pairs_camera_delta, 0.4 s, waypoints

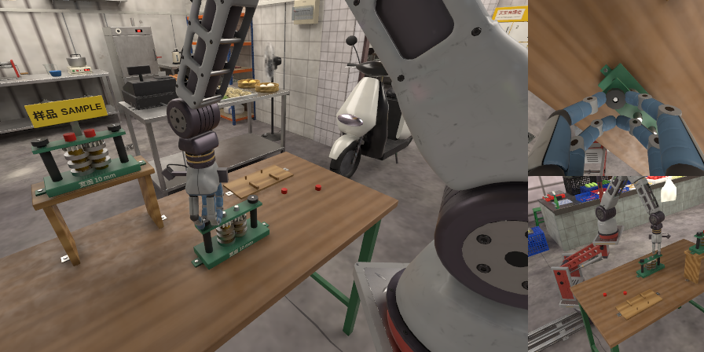R -129 102 623, 3 87 48, 5 -48 87, 24, tips 18 -20 146, 18 20 146, -18 6 141, -18 -7 141. Base. Camera 516, -2 -87 -49

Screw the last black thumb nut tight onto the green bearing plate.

position x=-7 y=+7 z=-11 rotation rx=+1.0 ry=+47.7 rz=+26.8 grip=-15 thumb thumb_x=+0 thumb_y=+16 thumb_z=-6 index index_x=+0 index_y=-21 index_z=-8 middle middle_x=+0 middle_y=-6 middle_z=-3 ring ring_x=+0 ring_y=+6 ring_z=-3
